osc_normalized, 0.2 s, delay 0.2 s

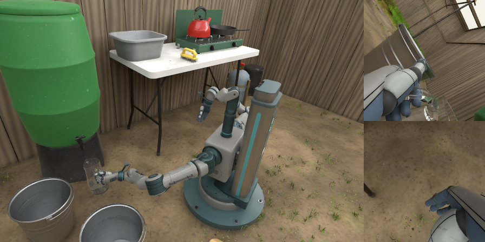R 356 -250 358, 0 70 -72, 40 -66 -64, 93, tips 15 -10 122, 21 103 119, 4 105 123, -13 105 119, -28 101 98. L 655 476 222, 98 12 18, 12 -99 3, 0, tips 54 -100 78, 21 -41 81, 5 -36 75, -11 -36 74, -28 -45 80. Camera -266 1083 1205, 43 -74 -51, -85 -53 6

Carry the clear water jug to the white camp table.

[0.000, 0.000, 0.000, 0.000, 0.000, 0.000, -1.00, 0.000, 0.000, 0.000, 0.000, 0.000, 0.000, 0.000, 0.000, 0.000, 0.000, 0.000, 0.000, 0.000, 0.000, 0.000, -0.111, -0.058, 0.158, 0.001, -0.014, -0.024, 1.00, 0.000, 0.000, 0.000, 0.000, 0.000, 0.000, 0.000, 0.005, -0.014, 0.000, 0.006, -0.007, 0.000, 0.000, 0.000]
